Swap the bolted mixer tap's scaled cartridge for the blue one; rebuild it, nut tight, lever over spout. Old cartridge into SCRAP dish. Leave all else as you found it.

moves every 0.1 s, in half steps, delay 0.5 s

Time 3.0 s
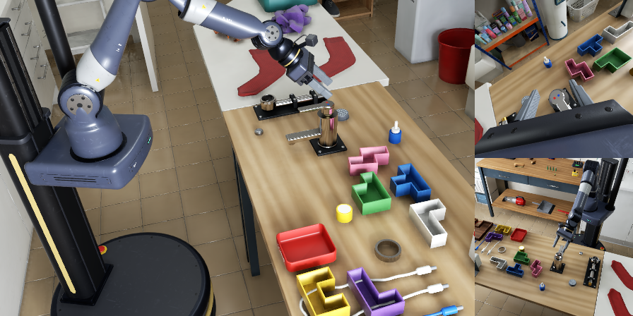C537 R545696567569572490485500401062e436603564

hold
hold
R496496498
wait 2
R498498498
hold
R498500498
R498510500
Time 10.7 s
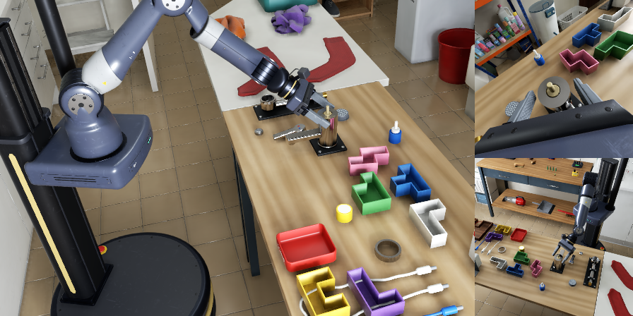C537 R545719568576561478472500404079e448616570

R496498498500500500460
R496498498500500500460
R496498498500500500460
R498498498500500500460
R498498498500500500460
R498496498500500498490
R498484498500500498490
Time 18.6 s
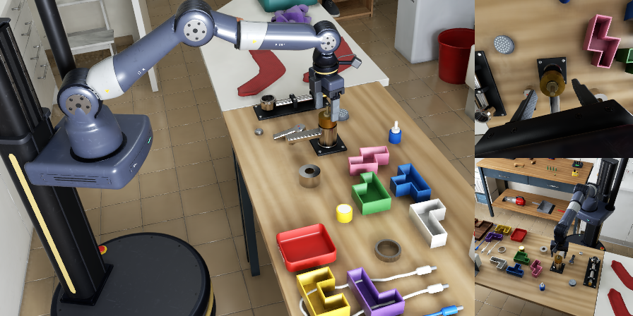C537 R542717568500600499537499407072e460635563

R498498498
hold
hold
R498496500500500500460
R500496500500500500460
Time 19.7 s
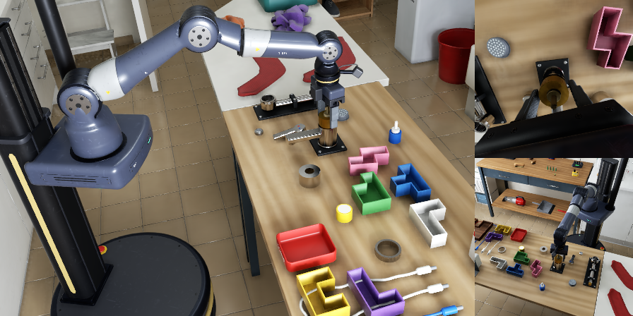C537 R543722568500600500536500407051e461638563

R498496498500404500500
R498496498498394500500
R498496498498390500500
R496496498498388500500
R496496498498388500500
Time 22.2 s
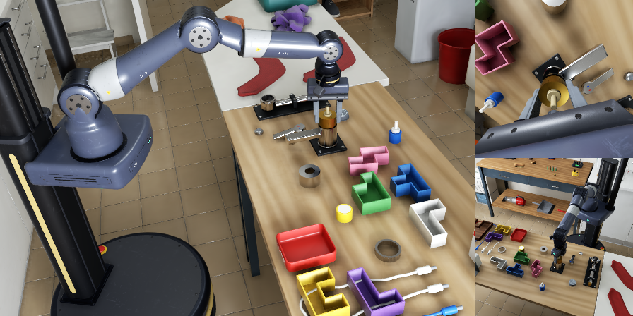C537 R543722569499600501402499481050e462638562

R498496498500410498500
R498498498500446498500
R498498498500482498500
R498498498500496498500
hold
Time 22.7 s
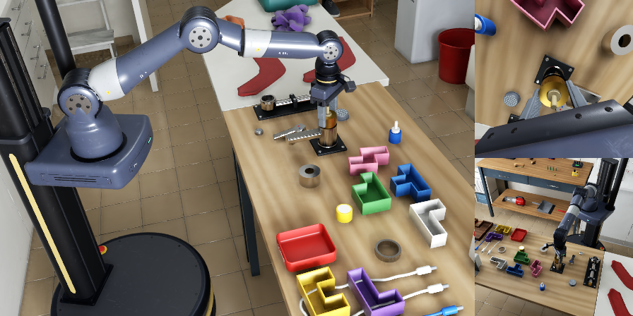C537 R543722569499600500455500411050e462638563

hold
R498498498500502498513
hold
hold
R498498498
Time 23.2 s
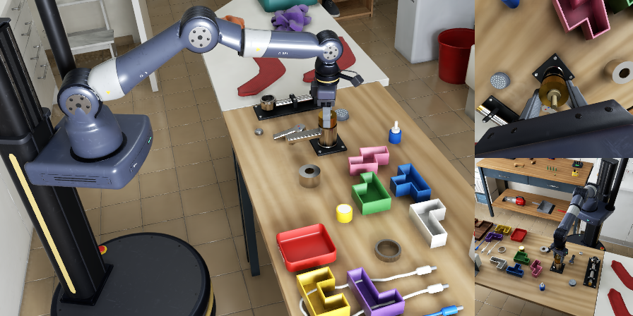C537 R543722569499600500478500402050e462638563

R498498498500522500500
R498498498500564500500
R498498498500596498500
R498498500500608498500
R498498500502610500500
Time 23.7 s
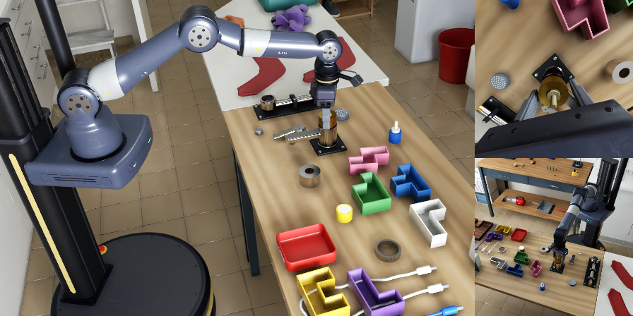C537 R543722568500600500478500403063e461638563

R498498498502610500500
R498498498500610500500
R498498500500612500500
R498498500502612500500
R498496498502612500500
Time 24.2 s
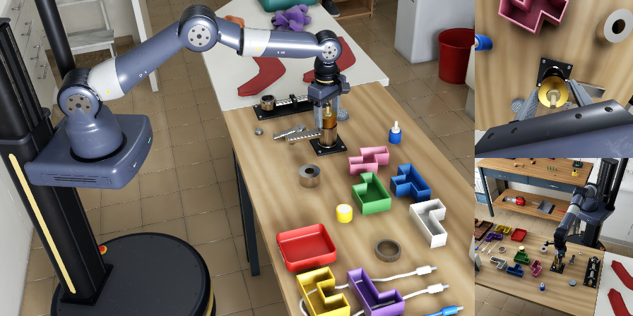C537 R543722569500600500413500451063e461638563

R496498498500612500500
R498498498500612500500
R498498498500612498500
R498498498502612500500
R498498500502612500500
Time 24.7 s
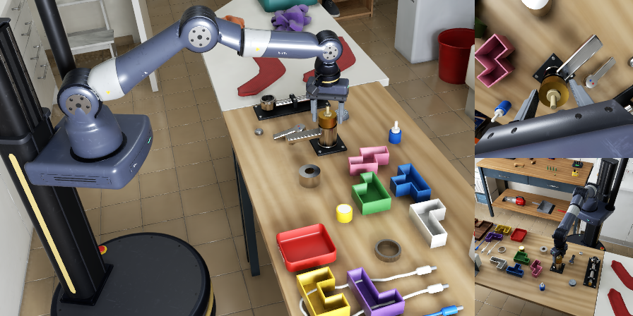C537 R543721568500600500414499550063e461638562

R498498498500612500500
R498498500500612500500
R498498500502610500500
R498498498502610498500
R498498498500612498500
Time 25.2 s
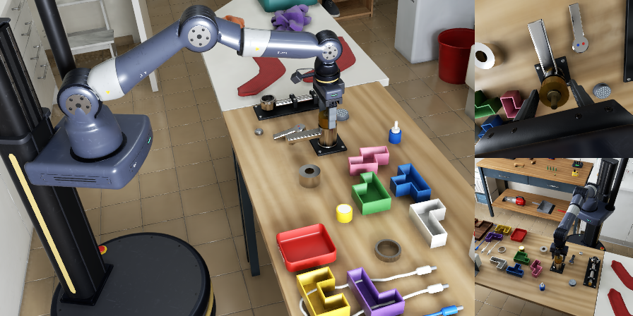C537 R543721568500600500500500600063e461638562

R498498498500610500500
R498498498502606500500
R498498498502580500500
R498498500500540500500
hold
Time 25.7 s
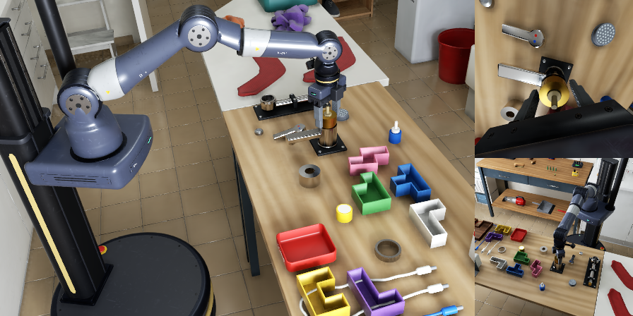C537 R543721568500600500591500541063e461637563

hold
R498498498500498500460
R498498498500500500460
R498498498500500500460
R498498498500500500460
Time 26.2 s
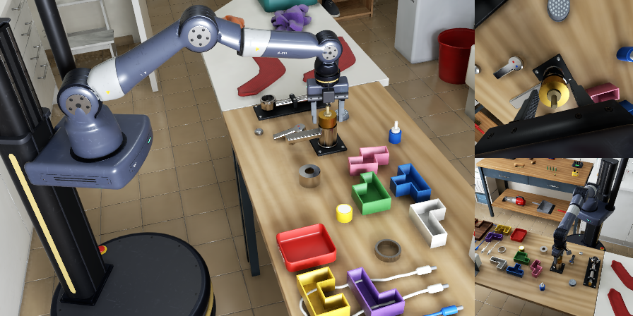C537 R543722569500600500600500494063e461638563

R496498498500500500490
R496498498500500500490
R496498498500476500490
R496496498500436500500
R496496498500404500500
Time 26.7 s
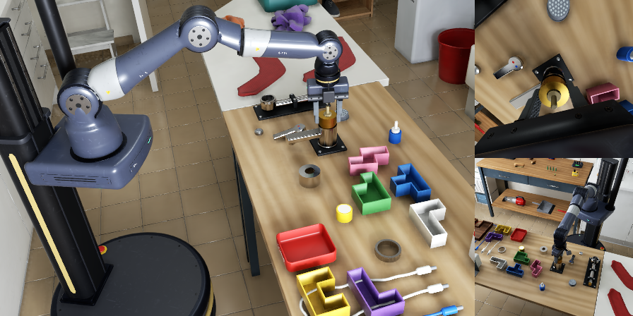C537 R543722568500600500600500494050e461638563

R496496498500392500500
R496496498500388500500
R496496498500388500500
R496496498498388500500
R496496498498386500500
R496496498498386500500
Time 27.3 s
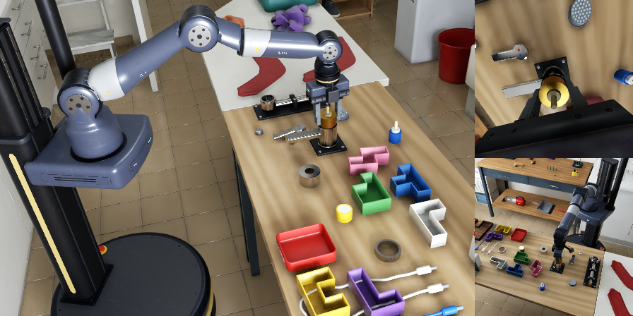C537 R543722568500600500590500544050e461637562

R496496498498388500500
R496496498498388500500
R496496498498386500500
R496496498498386498500
R496496498498386498500
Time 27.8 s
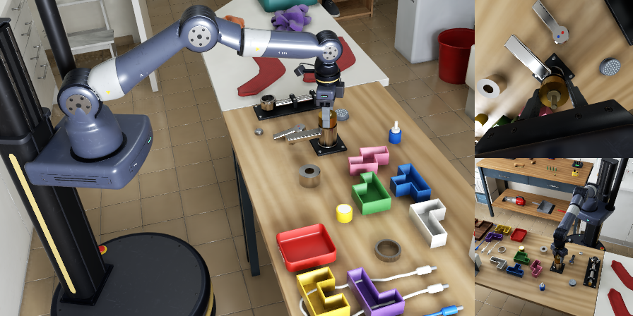C537 R543721569500600501496499600050e461638562

R496496498498386498500
R496496498498386498500
R496496498498388498500
R496496498498386498500
R496496498498388498500
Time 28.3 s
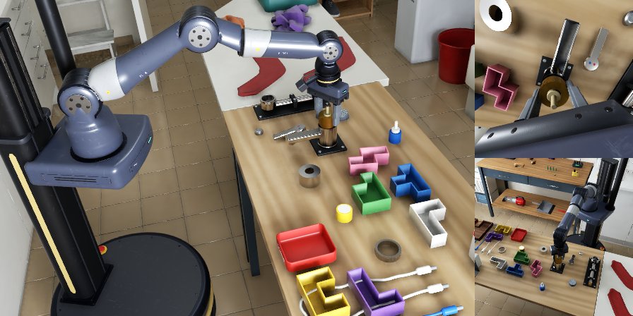C537 R543721569499600501417499556050e461638562

R496496498498386498500
R496496498500388498500
R496496498500392500500
R496496498500418500500
R496498498500460500500
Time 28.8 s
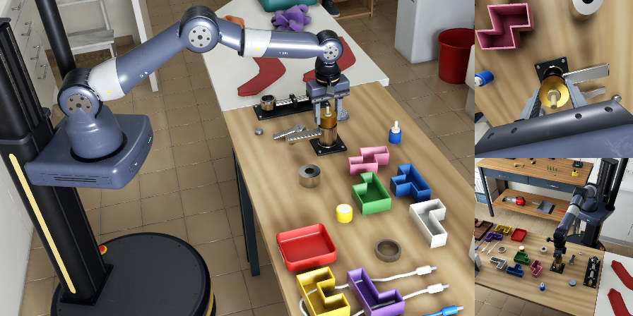C537 R543721569499600500410499457050e461638563

hold
hold
R496498498500500500513
hold
hold
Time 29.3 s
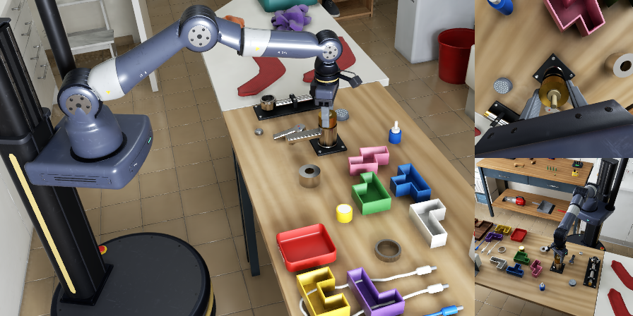C537 R543721569500600500476500403050e461637563

hold
R500498498500506500500
R498498498500542500500
R498498498500582500500
R498496500500604498500
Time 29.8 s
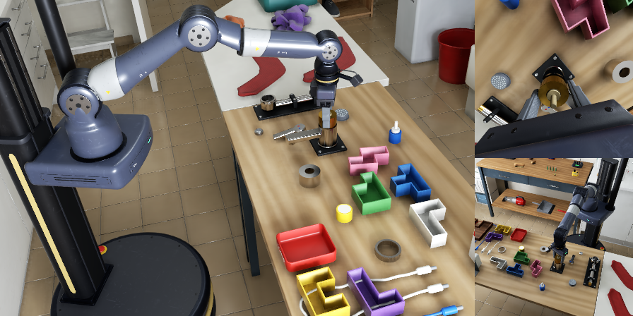C537 R542721568500600500477500403063e461637563

R498498500500608498500
R498498498502612500500
R498498498502612500500
R498498498500612500500
R498498500500610500500
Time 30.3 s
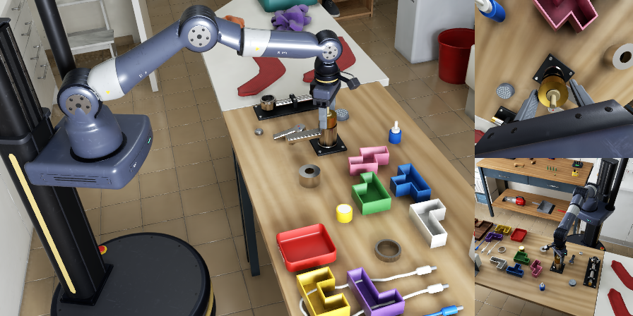C537 R543721568500600500440500420063e461637563

R498498500502610500500
R498498498502612500500
R498498498500614500500
R498498498500612500500
R498498500500610500500
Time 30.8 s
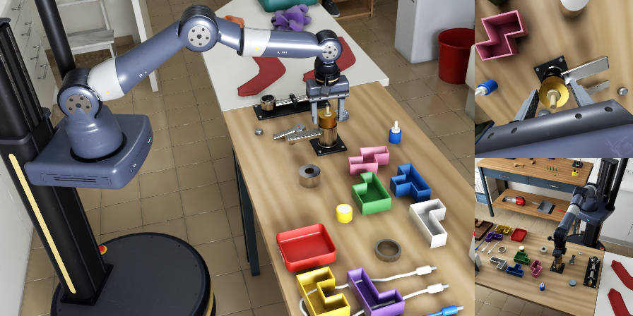C537 R543721568500600500401500510063e461638563

R498498498502612498500
R498498498502612498500
R498496498502612500500
R498498500500610500500
R498498498500612500500
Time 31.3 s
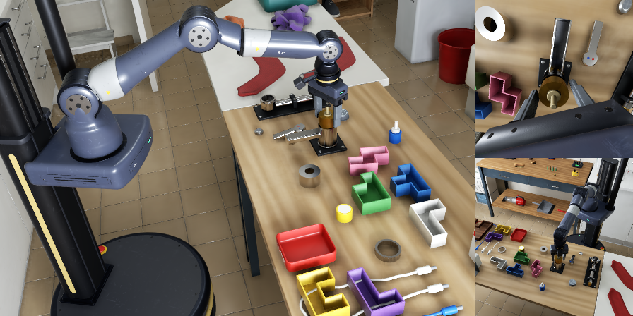C537 R543721568499600500459500591063e461638563

R496498498502612500500
R498498498502612500500
R498498500500608500500
R498498500500598500500
R498498498500562498500
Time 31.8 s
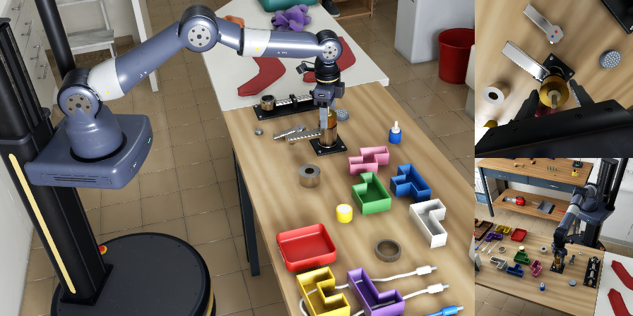C537 R543721569500600500559500581063e461637563

hold
hold
R498498500500500500460
R498498500500500500460
R498498498500500500460
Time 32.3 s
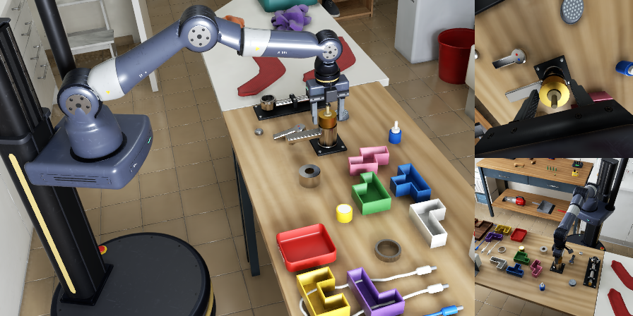C537 R543721569500600500600500499063e461637563

R498498498500500500460
R496498498500500500490
R496498498500500500490
R496498498500492500490
R496498498500456500500
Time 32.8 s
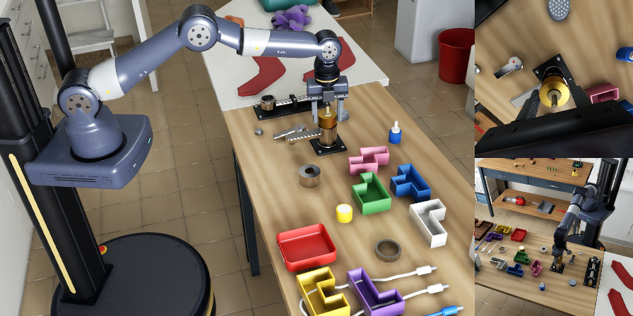C537 R543721569500600500600500495051e461637563

R496498498500418500500
R496498498500396500500
R496498498500388500500
R496498498498386500500
R496498498498386500500
R496498498498388500500
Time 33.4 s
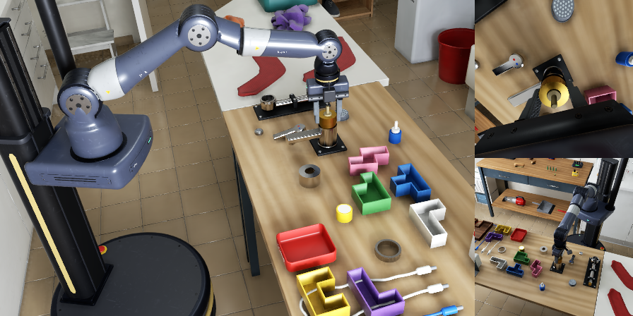C537 R543721569500600500599500517050e461637563

R496498498498386500500
R496498498498388500500
R496498498498388500500
R496498498498386500500
R496498498496386500500
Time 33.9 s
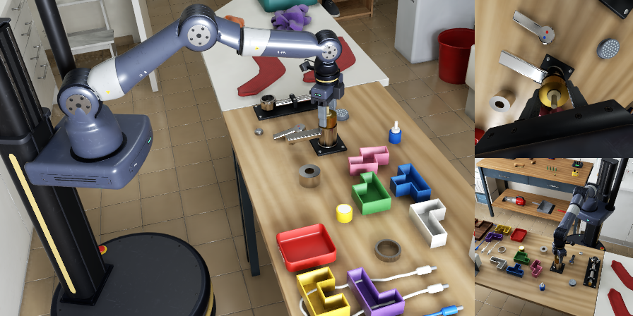C537 R543721569500600501527499596050e461637562

R496498498496386500500
R496498498496386498500
R496498498498386498500
R496498498498386498500
R496498498498386498500
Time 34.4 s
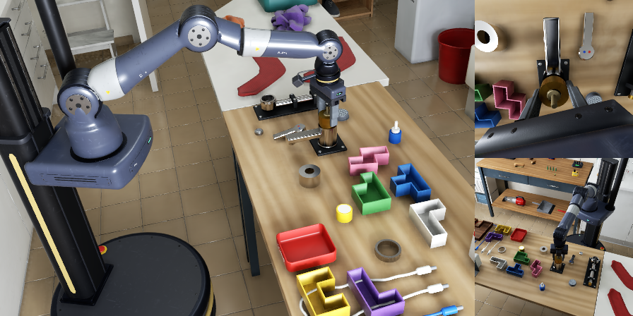C537 R543721569500600501439499579050e461638562

R496498498498386498500
R496498498498388498500
R496498498498386498500
R496498498498390498500
R496498498500400498500
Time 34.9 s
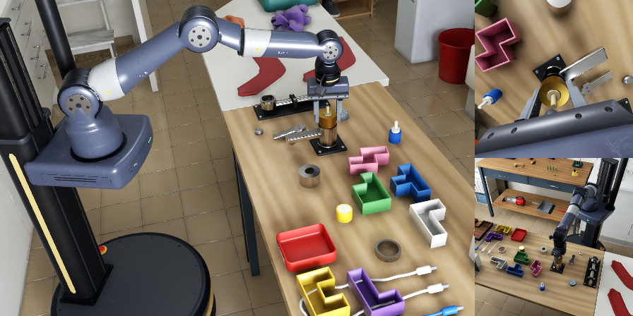C537 R543721568499600501401499486050e461638562

R496498498500438500500
R496498498500476500500
hold
hold
R496498498500498500513
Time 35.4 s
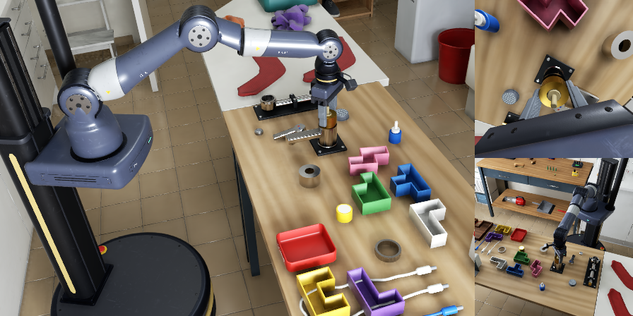C537 R543721568500600500468500405050e461637563

hold
hold
hold
R498498498500508500500
R498498498500544500500
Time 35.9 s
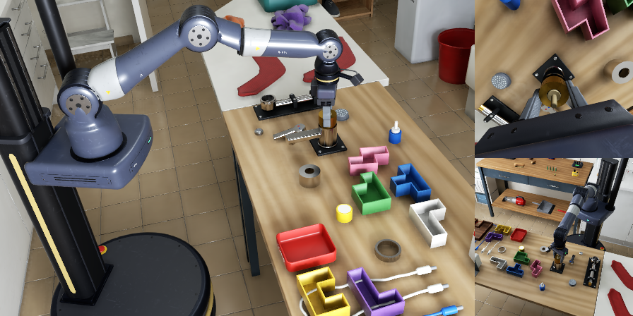C537 R543721568500600500478500403050e461637563

R498498498500582498500
R498498500500602498500
R498498500502608500500
R498498498502612500500
R498498498500614500500
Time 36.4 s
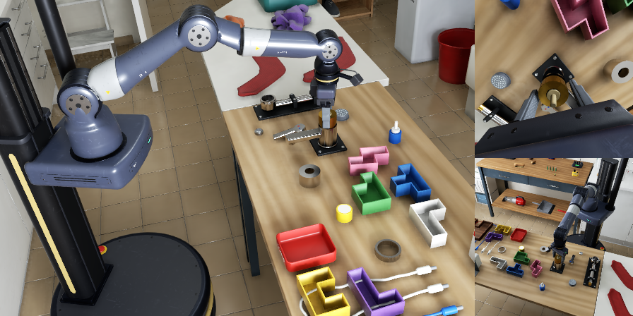C537 R543721568500600500472500404063e461637563

R498498500500614500500
R498498500502610500500
R498498498502610500500
R498498498500612500500
R498498498500612500500
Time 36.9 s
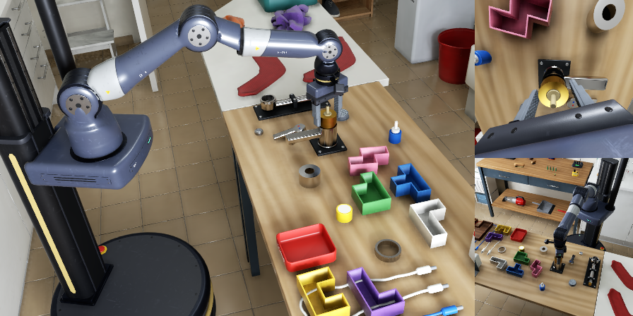C537 R543721568500600500402500480063e461637563

R498498498500610500500
R498498498502612498500
R498498500502612498500
R498496498500612500500
R498498498500612500500
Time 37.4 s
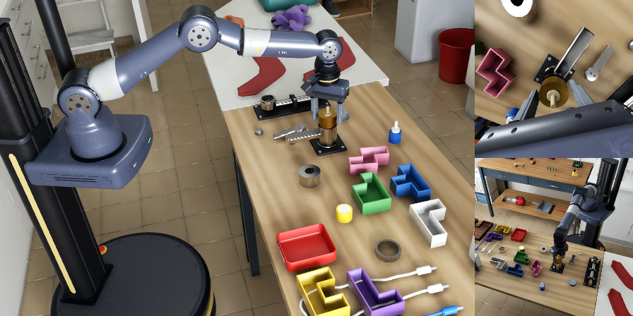C537 R543721568499600500426500567063e461638563

R498500500502612500500
R498498500502612500500
R498498498500610500500
R498498498500612500500
R498498498502608498500
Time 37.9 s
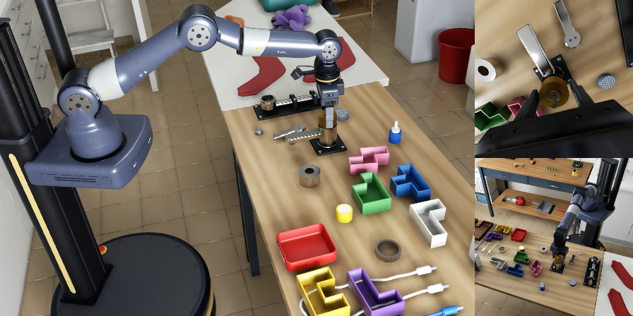C537 R543721568500600500521500598063e461637563

R498498498502598498500
R498496498500560500500
R498498500
hold
R496498498500500500460
